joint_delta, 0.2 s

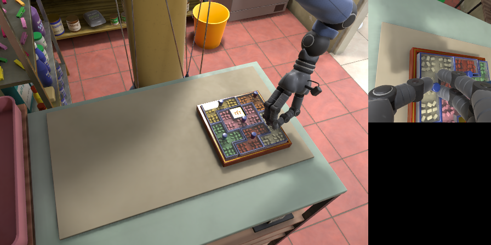R joints 84 -18 -129 70 -80 -17 -86, 759 155 64, 39 -42 -82, -8 -90 42, 5, tips 0 -5 171, 15 23 178, -15 22 178. Torso joints 915. Base. Camera 1166 -351 828, -53 23 -81, 34 94 4

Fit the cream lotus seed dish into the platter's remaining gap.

R498500499499502499500495t500501499i500501500m500498500 B500500500
